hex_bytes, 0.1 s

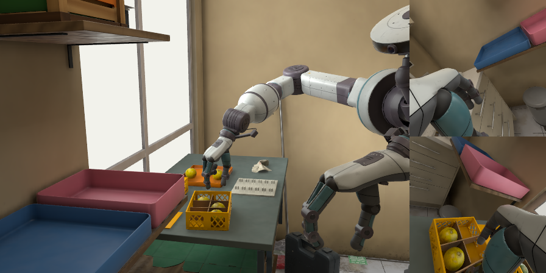R 32 443 1360, -3 100 -3, -78 -4 -62, 33, tips 22 22 153, 22 94 155, 9 55 87. L 221 301 612, -20 98 -4, 96 21 18, 59, tips 21 -18 154, 34 -97 155, 9 -98 155. Base. Camera 574, 0 19 98, 100 2 0

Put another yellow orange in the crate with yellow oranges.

6FB788802800800800BA58008008008008008008007FE8178008008008008008007F5800800800800800800800800800800800800
